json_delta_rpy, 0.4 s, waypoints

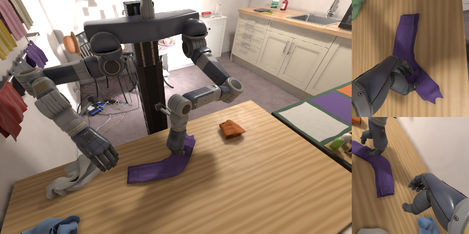R 428 -323 957, 0 0 -100, 81 58 0, 50, tips 14 14 124, 21 79 125, 4 80 125, -13 80 122, -28 82 109. L 402 -32 850, -27 44 -86, -46 72 52, 30, tips 15 -25 124, 21 -69 125, 4 -69 125, -13 -70 122, -27 -72 109. Base. Camera 840 -225 1449, -68 29 -67, 41 91 -3

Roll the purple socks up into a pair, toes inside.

{"right": {"position": {"x": -0.1, "y": 0.3, "z": 0.3}, "rotation": {"roll": -0.2, "pitch": -0.1, "yaw": 0.2}, "grip": 0.53, "thumb": {"thumb_x": 0.1, "thumb_y": -0.2, "thumb_z": 0.0}, "index": {"index_x": 0.0, "index_y": -0.5, "index_z": 0.0}, "middle": {"middle_x": 0.0, "middle_y": 0.2, "middle_z": 0.0}, "ring": {"ring_x": 0.0, "ring_y": 0.2, "ring_z": 0.0}, "little": {"little_x": 0.1, "little_y": 0.2, "little_z": 0.0}}, "left": {"position": {"x": -6.9, "y": 9.7, "z": 19.5}, "rotation": {"roll": -10.8, "pitch": -6.7, "yaw": 0.6}, "thumb": {"thumb_x": 0.1, "thumb_y": 0.3, "thumb_z": 0.0}, "index": {"index_x": 0.0, "index_y": 0.4, "index_z": -0.1}, "middle": {"middle_x": 0.0, "middle_y": -0.2, "middle_z": -0.1}, "ring": {"ring_x": 0.1, "ring_y": 0.9, "ring_z": -0.1}, "little": {"little_x": 0.1, "little_y": -0.2, "little_z": 0.0}}, "base": {"forward": 0.0, "left": 0.6, "turn_left": 0.0}}
